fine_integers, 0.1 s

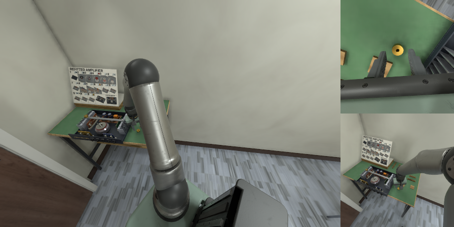R 475 -182 46, 0 0 -100, 51 86 0, 41. Camera -19 85 688, 43 -57 -70, -80 -60 0
47537,-18179,4557,8261,30309,-17,4094

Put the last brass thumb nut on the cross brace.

47599,-18148,4177,8256,30308,-25,4094
